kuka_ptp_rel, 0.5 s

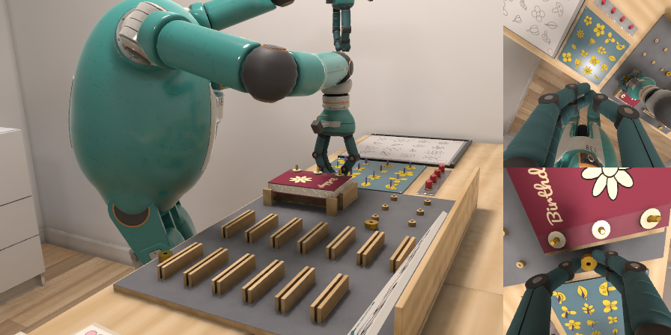R joints 64 60 -59 112 76 -89 -75, 414 -209 60, 0 -1 -100, -74 67 -1, 15, tips 0 -16 145, 12 15 147, -12 17 147. L joints 113 31 -66 74 -77 103 -21, 468 -18 336, 1 0 -100, -1 -100 0, 0, tips 0 5 144, 12 -4 147, -12 -3 147. Torso joints 479. Base. Camera 208 -1293 375, 1 97 -26, 100 -2 -5

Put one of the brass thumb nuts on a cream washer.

R: PTP_REL {A1 5.12, A2 5.76, A3 4.72, A4 3.13, A5 9.06, A6 -5.19, A7 -20.68}
R: GRIP(0.2)
L: PTP_REL {A1 0.02, A2 -0.08, A3 -0.02, A4 -0.10, A5 -0.02, A6 0.01, A7 -0.03}
